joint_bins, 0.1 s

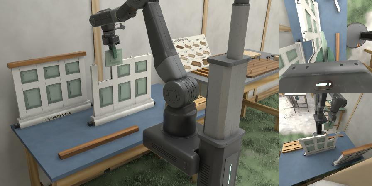R joints -7 37 65 -10 79 99, 626 -39 440, 0 -18 -98, -100 1 0, 12. Torso joints 519. Base. Camera -674 817 821, 73 -58 -37, -63 -78 0

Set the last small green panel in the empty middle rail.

126 131 121 128 132 129 0 128 128 128 128
